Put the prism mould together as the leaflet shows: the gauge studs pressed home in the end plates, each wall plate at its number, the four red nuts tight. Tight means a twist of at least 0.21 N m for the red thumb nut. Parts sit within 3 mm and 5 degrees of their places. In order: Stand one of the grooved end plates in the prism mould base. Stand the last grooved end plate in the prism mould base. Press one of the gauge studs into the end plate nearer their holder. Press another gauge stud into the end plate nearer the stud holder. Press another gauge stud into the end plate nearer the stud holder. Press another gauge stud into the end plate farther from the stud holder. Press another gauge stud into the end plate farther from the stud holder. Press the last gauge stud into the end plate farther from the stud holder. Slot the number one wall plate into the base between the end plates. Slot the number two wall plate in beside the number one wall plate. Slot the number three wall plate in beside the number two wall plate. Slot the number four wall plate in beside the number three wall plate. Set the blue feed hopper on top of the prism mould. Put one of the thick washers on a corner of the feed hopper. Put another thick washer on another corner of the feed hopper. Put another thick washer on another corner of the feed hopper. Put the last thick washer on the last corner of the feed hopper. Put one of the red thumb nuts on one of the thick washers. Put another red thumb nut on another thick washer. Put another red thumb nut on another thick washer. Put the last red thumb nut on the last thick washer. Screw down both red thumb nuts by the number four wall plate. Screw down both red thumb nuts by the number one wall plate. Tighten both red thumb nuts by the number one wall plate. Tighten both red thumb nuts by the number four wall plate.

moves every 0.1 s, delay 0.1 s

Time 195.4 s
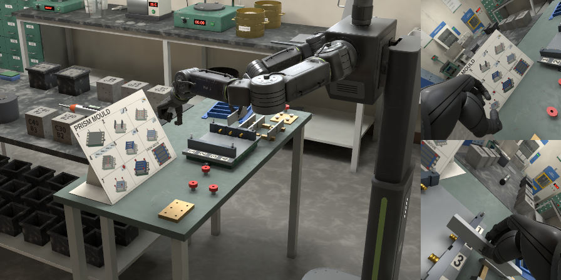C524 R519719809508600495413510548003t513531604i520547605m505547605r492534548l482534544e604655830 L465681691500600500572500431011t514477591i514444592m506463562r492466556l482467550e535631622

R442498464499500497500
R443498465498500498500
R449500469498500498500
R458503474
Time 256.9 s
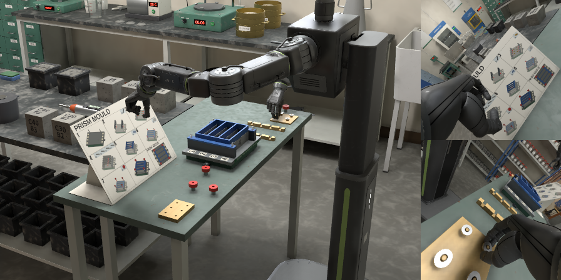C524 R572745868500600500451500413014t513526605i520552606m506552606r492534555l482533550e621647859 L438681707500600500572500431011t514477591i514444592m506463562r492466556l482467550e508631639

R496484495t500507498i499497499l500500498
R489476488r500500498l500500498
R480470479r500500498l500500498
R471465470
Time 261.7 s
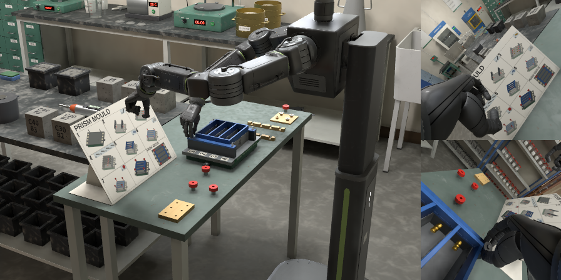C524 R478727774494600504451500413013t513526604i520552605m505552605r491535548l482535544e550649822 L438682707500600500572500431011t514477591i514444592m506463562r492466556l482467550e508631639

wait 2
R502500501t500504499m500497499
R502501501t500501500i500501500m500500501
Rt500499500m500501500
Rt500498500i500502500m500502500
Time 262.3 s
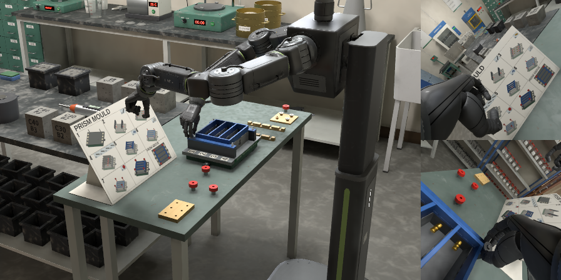C524 R478727774494600504451500413015t513525604i520552605m505553606r491535548l482535544e550649822 L438681707500600500572500431011t514477591i514444592m506463562r492466556l482467550e508631639

R502500500i500503500m500503499
R502499500t500497500i500504500m500503500
R502498500t500496500i500504500m500507500r500499502l500499501
R502496500i500504500m500505500r500499504l500500503
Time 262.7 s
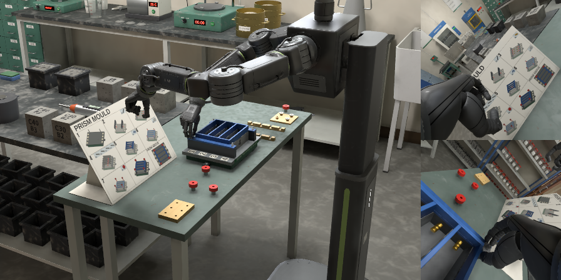C524 R478727774494600504451500413021t512522604i520556605m505556605r491535548l482535544e550649822 L437682707500600500572500431011t514477591i514444592m506463562r492466556l482467550e508631639

R502492500i500503501m500503500r500499503l500500503
R502488500l500499502
R502485500m500499500r500500502l500499502
R502485500e498488503
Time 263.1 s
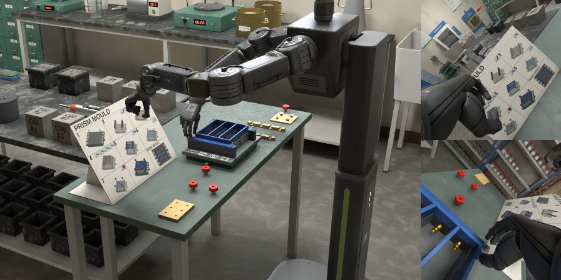C524 R478724774494600504451500413027t512520604i520559606m505560605r491534552l482534547e550647824 L438681707500600500572500431011t514477591i514444592m506463562r492466556l482467550e508631639

R502488500
Rr500500502l500500501
hold
Rl501500501
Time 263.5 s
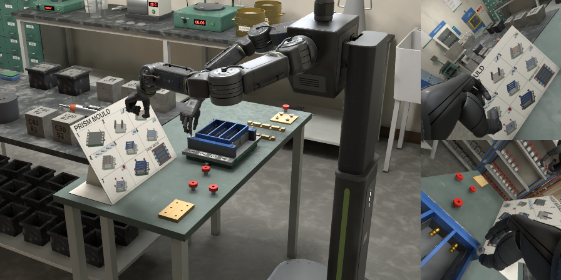C524 R478721774494600504451500413027t512520604i520559606m505559605r491534554l481534548e550644824 L438681707500600500572500431011t514477591i514444592m506463562r492466556l482467550e508631639

Rr500500501
hold
R503497501l500499501
R505494503
R513491510500501500500t500498500i500501500m500502500
R523489519500502500500
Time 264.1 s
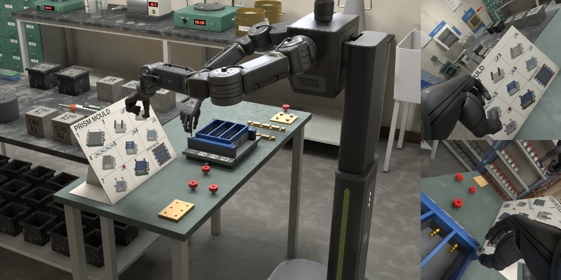C524 R479720775494600504451500413027t512520604i520559606m505559605r491534555l482533550e550643826 L438682707500600500572500431011t514477591i514444592m506463562r492466556l482467550e508631639

R536489528500502500500
R546490537499503499500e531478542
R553492542499503499500e538478544
R556493545499504498500e542481542
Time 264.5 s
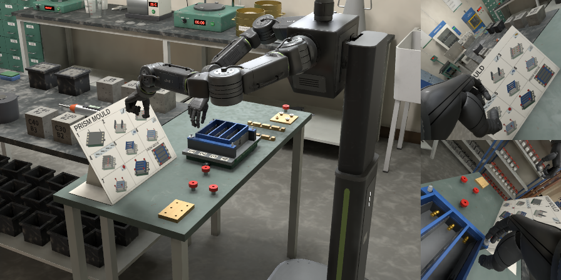C524 R490717784493600504449500414030t512518604i520560606m505561605r491534555l482533550e560635840 L438681707500600501572500431011t514477591i514444592m506463562r492466556l482467550e508631639

R557494545499504498500e549485541
R557495545499504498500e552490537
R557497545499503498500e556492534
R557498546499503498500e559494530
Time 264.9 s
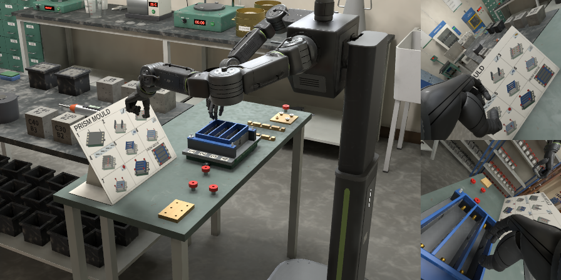C524 R508715799495600503445500417030t512518604i520560606m505561605r491534555l482533550e576630853 L438681707500600501572500431011t514477591i514444592m506463562r492466556l482467550e508631639

R557499546499503498500
R557499546499504498500
R557500546499504499500
R558500545499504499500
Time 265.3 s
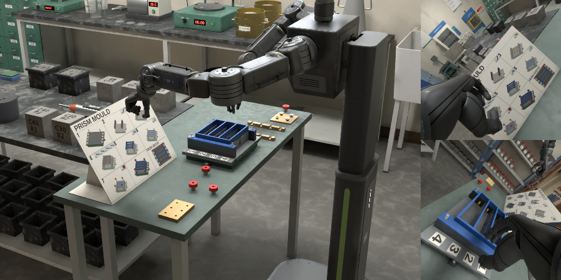C524 R526715814496600502441500419030t512518604i520560606m505561605r491534555l482533550e599630861 L438681707500600501572500431011t514477591i514444592m506463562r492466556l482467550e508631639

R557501545499503498500
R557502545500503498500
R556508545500503498500
R554514544500504498500
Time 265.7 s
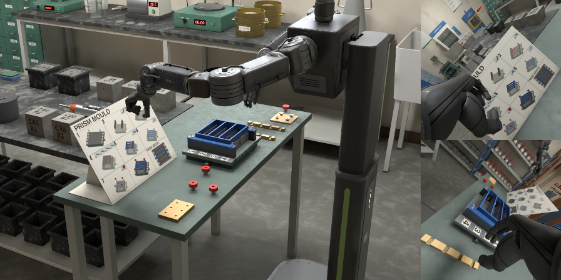C524 R545715829497600502438499421030t512518604i520560606m505561605r491534555l482533550e622632861 L438681707500600500572500431011t514477591i514444592m506463562r492466556l482467550e508631639

R553522543499504498500
R551528541499504499500
R550533540499504499500
R549535540500504499500
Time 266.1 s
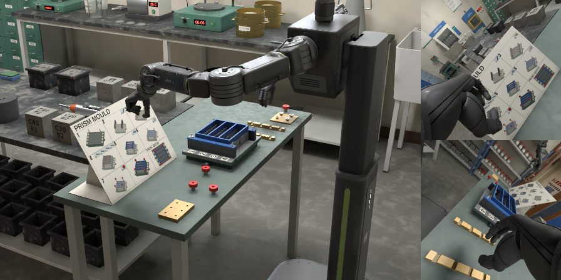C524 R562722843498600500435499424030t512518604i520560606m505561605r491534555l482533550e635634859 L438681707500600500572500431011t514477591i514444592m506463562r492466556l482467550e508631639

R548535539
R546534537500503499500
R539529532500503499500
R530523524
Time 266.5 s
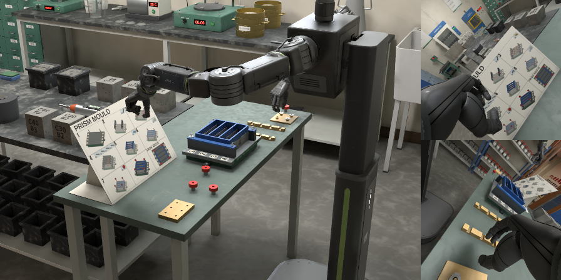C524 R577734856499600499432499427030t512518604i520560606m505561605r491534555l482533550e638636858 L438681707500600500572500431011t514477591i514444592m506463562r492466556l482467550e508631639

R520515516501502499500
R511507508
hold
hold
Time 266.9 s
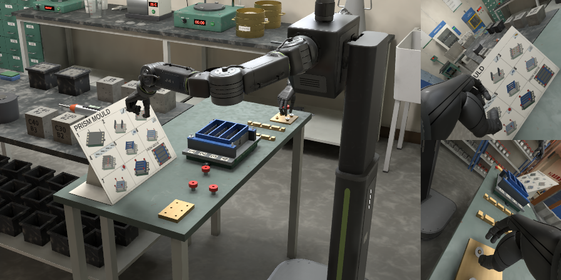C524 R583739861500600500430500428030t512518604i520560606m505561605r491534555l482533550e637637858 L438681708500600500572500431011t514477591i514444592m506463562r492466556l482467550e508631639

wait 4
R500500499
hold
hold
hold
R501504499
R500509499
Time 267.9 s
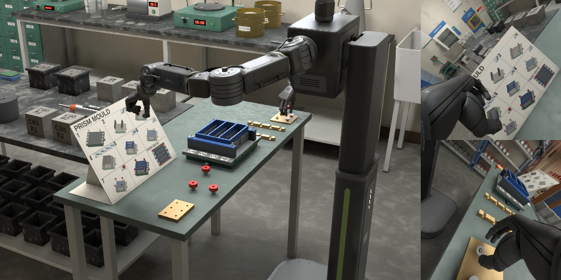C524 R583739861500600500430500429030t512518604i520560606m505561605r491534555l482533550e637637858 L438681707500600500572500431011t514477591i514444592m506463562r492466556l482467550e508631639

R500514499500499500500
R500516499t500503500i500496500m500497500
R501513499t500505500i500494500m500495500
R501510499t500505500i500494500m500495500
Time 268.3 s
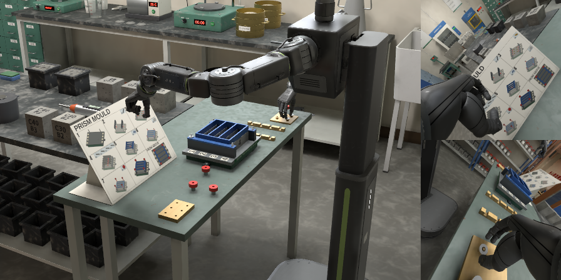C524 R583744861500600500431500428027t512519604i520558606m505559605r491534555l482533550e634640858 L438681707500600500572500431011t514477591i514444592m506463562r492466556l482467550e508631639

Rt500504500i500493500m500495500
Rt500504500i500494500m500495500
Rt500504500i500493500m500495500
Rt500504500i500493499m500495500
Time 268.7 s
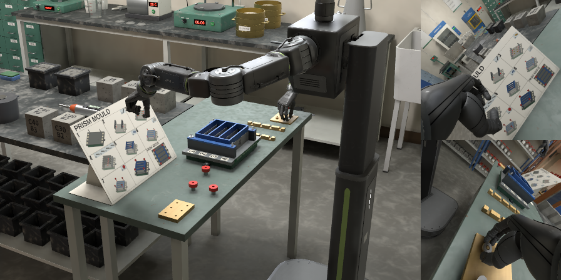C524 R583746861500600500431500428015t512524605i520551606m505553605r491534555l482533550e633641858 L438681707500600500572500431011t514477591i514444592m506463562r492466556l482467550e508631639

Rt500502499i500497499m500499499
Rt501507498i499497498m500498498r500500499l501500499
R501499500t501512497i499496498m500496498r500500497l501500498
R501497500
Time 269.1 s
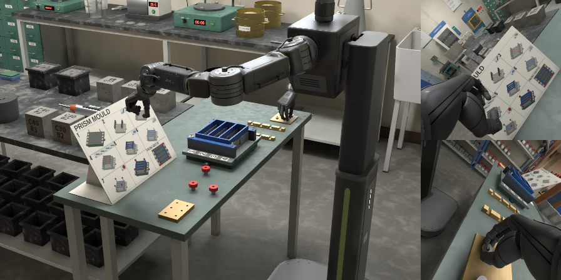C524 R583746861500600500431500428013t512524604i520549605m506552605r491534555l482533549e633641858 L438681707500600500572500431011t514477591i514444592m506463562r492466556l482467550e508631639

R499491498l501500498
R495483496t501509497i499495498m499495498r500500498l501500498
R488474492r500500498
R477466487r500500498l500500498
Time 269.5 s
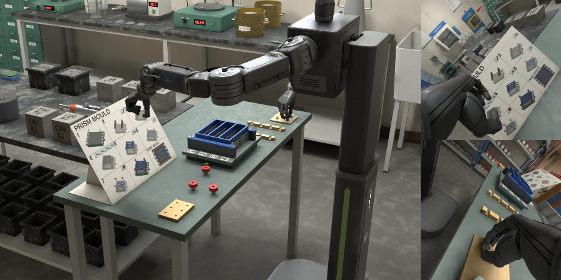C524 R582742861500600500431500428012t512526604i520548605m505552605r492534552l483533547e635639858 L438681708500600500572500431011t514477591i514444592m506463562r492466556l482467550e508631639

R467460480
R459457475r500500498l500500498
R454457473
R451459471
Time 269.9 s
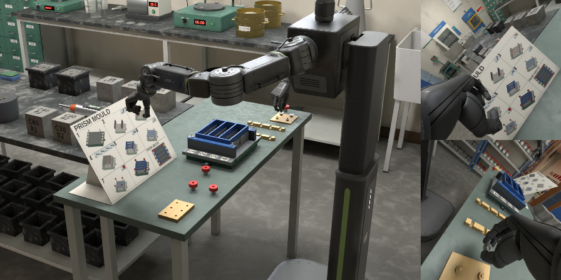C524 R573731855500600500431501428012t512525604i520548605m505552605r492534550l482533545e637635858 L438681707500600500572500431011t514477591i514444592m506463562r492466556l482467550e508631639

R448466470r500501498l500501499
R446475468
R443484466
R441491464
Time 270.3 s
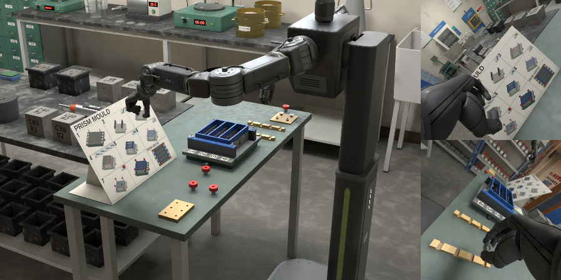C524 R556720846501600501431501428012t512525604i520548605m505552605r492534548l482533544e631634860 L438681707500600500572500431011t514477591i514444592m506463562r492466556l482467550e508631639

R439496463
R438498463e438505501
R438499463e436503497
R438499464e434503492
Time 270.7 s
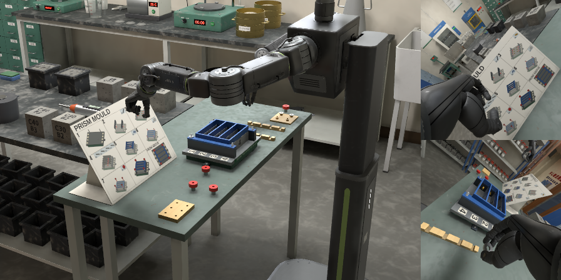C524 R533718833501600500431501428012t512525604i520548605m505552605r492534548l482534543e608637861 L438681707500600500572500431011t514477591i514444592m506463562r492466556l482467550e508631639

R439500464e435505487
R439501464e436507482
R444505466e442509479
R451509470
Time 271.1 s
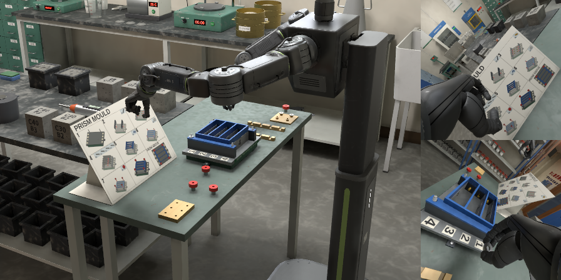C524 R512718821501600500431501428012t512526604i520548605m505552605r492534548l482534543e587639856 L438681707500600500572500431011t514477591i514444592m506463562r492466556l482467550e508631639

R463512477
R477512486
R489509493
hold
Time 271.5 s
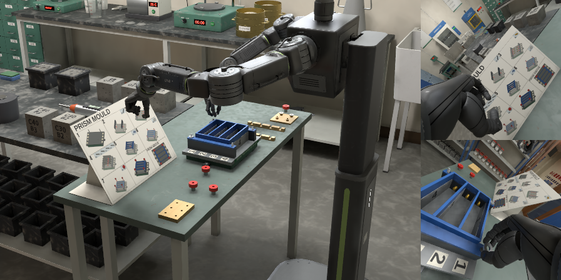C524 R500722813501600500431501428012t512526604i520548605m505552605r492534548l482534543e577643851 L437682707500600500572500431011t514477591i514444592m506463562r492466556l482467550e508631639

R500502500
hold
hold
hold
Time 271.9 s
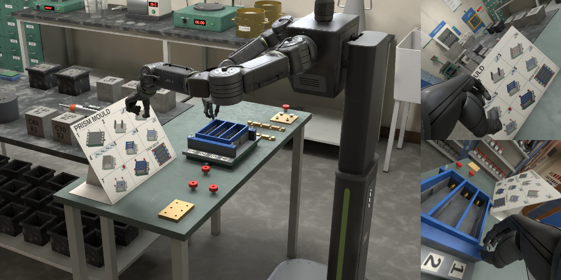C524 R499723813500600500431500428012t512526604i520548605m505552605r492534548l482534543e576643850 L438681707500600500572500431011t514477591i514444592m506463562r492466556l482467550e508631639

hold
hold
hold
R503499501
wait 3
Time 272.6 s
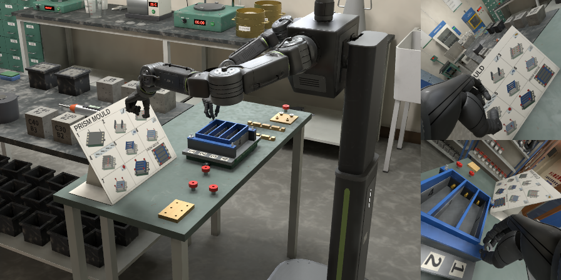C524 R500723813500600500431500428012t512526604i520548605m505552605r492534548l482534543e576643851 L438681707500600500572500431011t514477591i514444592m506463562r492466556l482467550e508631639

R501500500500500501500
R502501500
R502503500501500502500
R502504500501500503500
R502505500501500503500
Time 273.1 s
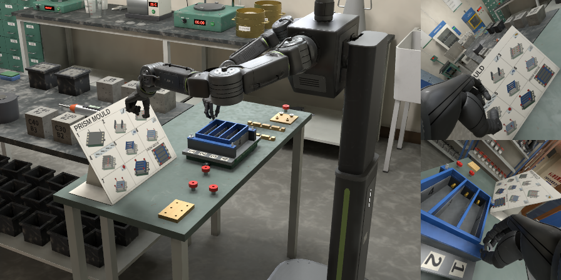C524 R500723813498600501431500428012t512526604i520548605m505552605r492534548l482534543e577643851 L438681707500600500572500431011t514477591i514444592m506463562r492466556l482467550e508631639

R502505500501500502500
R502505500
R501505500501500501500
R501504500
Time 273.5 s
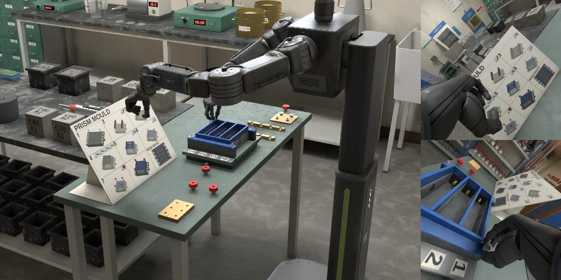C524 R500725813497600502431499428012t512526604i520548605m505552605r492534548l482534543e577644850 L438681707500600500572500431011t514477591i514444592m506463562r492466556l482467550e508631639

R501504500
hold
hold
hold
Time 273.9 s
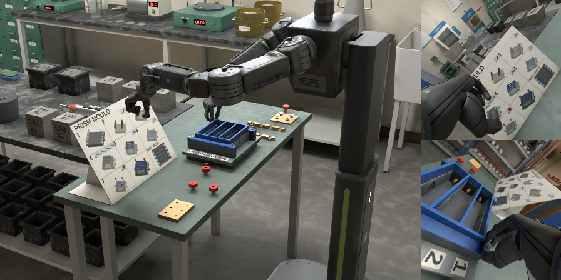C524 R500727813496600502431499428012t512526604i520548605m505552605r492534548l482534543e577645850 L438681707500600500572500431011t514477591i514444592m506463562r492466556l482467550e508631639

hold
R502500500t501505499i499498500m500497499
R502501500t500501500i500499500m500499500
Rt500499500i500501500m500501500
Rt500498500i500501500m500502500
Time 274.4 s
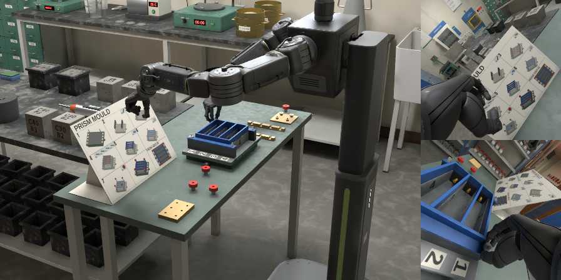C524 R500727813496600502431499428014t512524604i520549606m505552605r492534548l482534543e577645850 L438681707500600500572500431011t514477591i514444592m506463562r492466556l482467550e508631639

Rt500498500i500502500m500503500
R501499500t500498500i500503500m500504500
R501498500t500496500i500511500m500507500r500500502l500500502
R501496500t500497500i500511499m500507500r500499503l500499503
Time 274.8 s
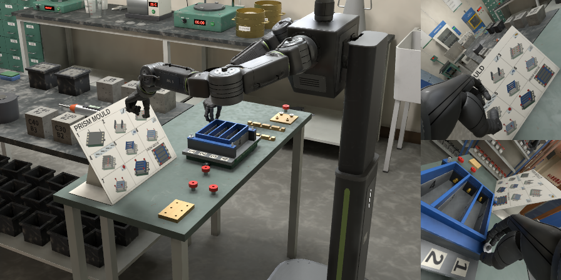C524 R500727813496600502431499428021t512521604i520553605m505557605r492534548l482534544e577645850 L438681707500600500572500431011t514477591i514444592m506463562r492466556l482467550e508631639

R501492500i500506500m500503500
R502488500r500500505l500499504
R502485500m500499500r500500504
R502485500l500501502e501489503
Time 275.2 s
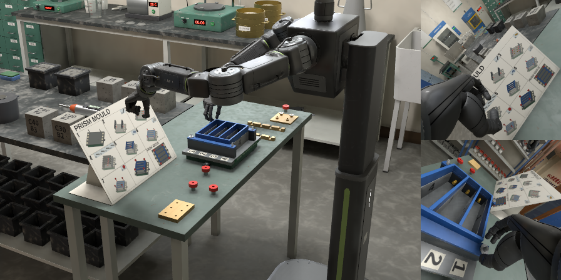C524 R500724813496600502431499428027t512520604i520560605m505560605r492534554l482532548e577643851 L438681707500600500572500431011t514477591i514444592m506463562r492466556l482467550e508631639

R501489500r500500502l501500501e498492501
R501494500l501500501
hold
hold
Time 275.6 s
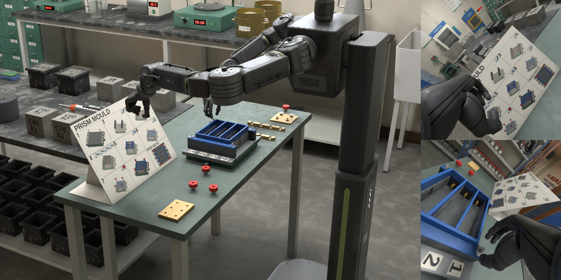C524 R500721813496600502431499428027t512519604i520560605m505560605r492534555l482533550e577641851 L438682707500600500572500431011t514477591i514444592m506463562r492466556l482467550e508631639

hold
R504497502
R508494506t500499500i500501500m500501500
R518494514
R529496523
R540500532499500499500
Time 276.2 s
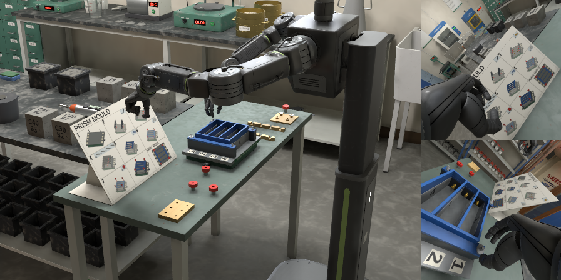C524 R503720816496600502431499428029t512519604i520560605m505560605r492534555l482533550e582640854 L437682707500600501572500431011t514477591i514444592m506463562r492466556l482467550e508631639

R549505539e546502516
R554507543e552501515
R555507544e554500512
R555505545499500499500e553499509
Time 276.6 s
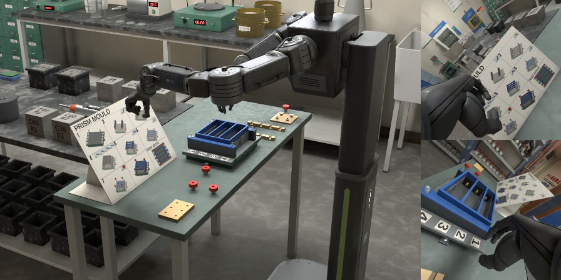C524 R518721829497600502431499428029t512519604i520560605m505560605r492534555l482533550e599640860 L438681707500600500572500431011t514477591i514444592m506463562r492466556l482467550e508631639

R556503545
R556501545
R556501545500500499500
R555501544500500498500
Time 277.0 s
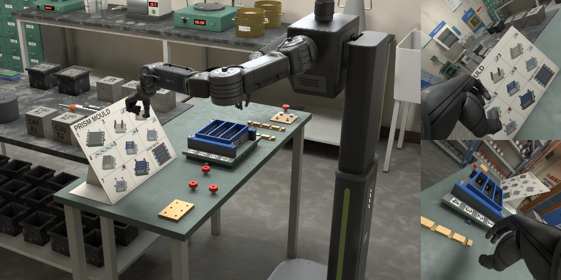C524 R534722842497600501431499428029t512519604i520560605m505560605r492534555l482533550e613640861 L438681707500600500572500431011t514477591i514444592m506463562r492466556l482467550e508631639

R555503544
R553509543
R552515543499500499500
R551523541
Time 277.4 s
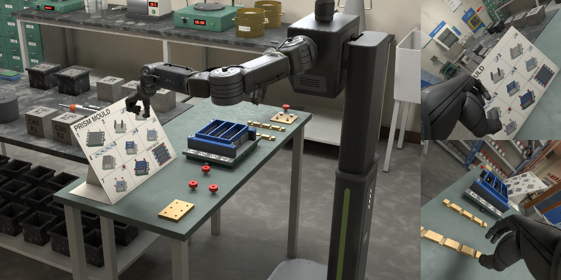C524 R554724858498600501431499428029t512519604i520560605m505560605r492534555l482533550e629639860 L438681707500600500572500431011t514477591i514444592m506463562r492466556l482467550e508631639

R549528540e504506498
R547530538500501499500
R544529535
R536523528
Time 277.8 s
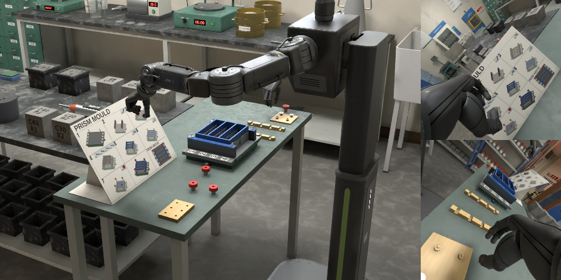C524 R570733872499600499430499428029t512519604i520560605m505560605r492534555l482533550e630641859 L438681707500600500572500431011t514477591i514444592m506463562r492466556l482467550e508631639

R526517520
R515510511
R507504505
hold
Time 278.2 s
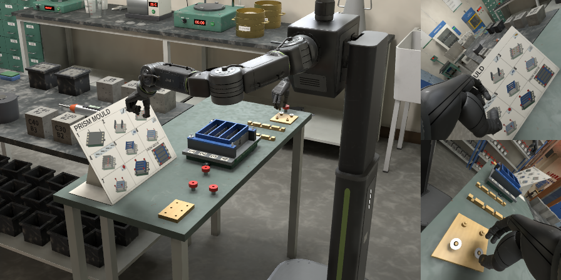C524 R579739878499600499430499429029t512519604i520560605m505560605r492534555l482533550e629644858 L438681708500600500572500431011t514477591i514444592m506463562r492466556l482467550e508631639

hold
hold
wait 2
R500500498
hold
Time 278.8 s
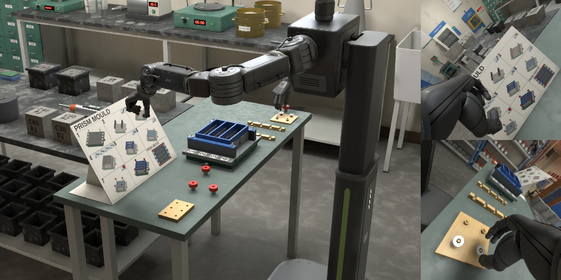C524 R579739878500600500430500429029t512519604i520560605m505560605r492534555l482533550e629644858 L438681707500600500572500431011t514477591i514444592m506463562r492466556l482467550e508631639

hold
R500499499
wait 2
R500504500
R500509500
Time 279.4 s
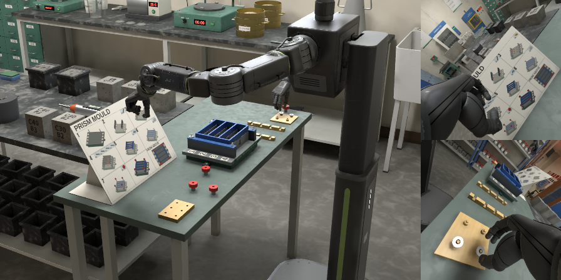C524 R579739878500600500430500429029t512519604i520560605m505560605r492534555l482533550e629644858 L438681707500600500572500431011t514477591i514444592m506463562r492466556l482467550e508631639

R500513500501499499500
R500515500t500503500i500496500m500498500
R500513500t500505500i500494500m500495500
R501510500e497511497
